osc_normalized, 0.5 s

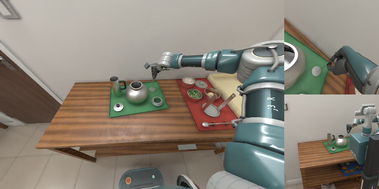R 685 -165 924, 9 0 -100, 99 10 9, 0, tips 15 35 124, 17 57 126, 6 44 69, -10 40 62, -21 39 55. Camera 132 -13 1363, 66 -8 -75, -12 -99 0

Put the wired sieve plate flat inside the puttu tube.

[0.001, 0.001, 0.202, 0.000, 0.000, 0.000, 1.00, 0.000, 0.000, 0.000, 0.000, 0.000, 0.000, 0.000, 0.001, -0.021, 0.001, 0.005, -0.019, -0.007, 0.008, -0.021]
